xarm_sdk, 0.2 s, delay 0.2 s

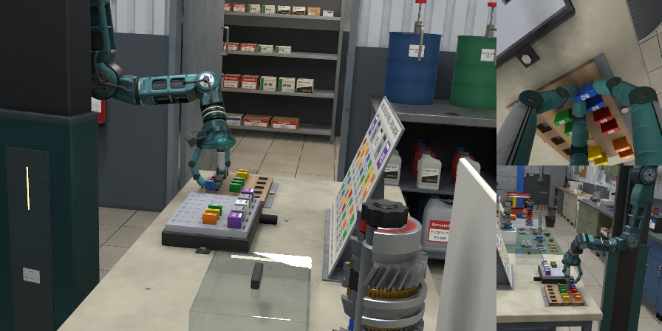R 126 -329 50, 1 0 -100, 75 66 0, 18, tips 0 -13 152, 25 14 152, -9 5 153. Base. Camera -1278 -896 480, 92 31 -25, 33 -94 5
arm.set_servo_cartesian([125.5, -329.2, 49.6, 179.9, 0.3, 131.6])
arm.set_gripper_position(105)
arm.move_thumb(0.0, -12.5, 152.0)
arm.move_index(25.0, 14.4, 151.7)
arm.move_middle(-9.4, 5.4, 152.6)
base.move(0.0, 0.0, 0.0)

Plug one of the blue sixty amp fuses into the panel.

arm.set_servo_cartesian([103.2, -340.7, 98.9, 179.9, 0.3, 131.6])
arm.set_gripper_position(15)
arm.move_thumb(0.0, 3.9, 143.4)
arm.move_index(6.6, 3.2, 143.3)
arm.move_middle(12.2, -7.3, 137.9)
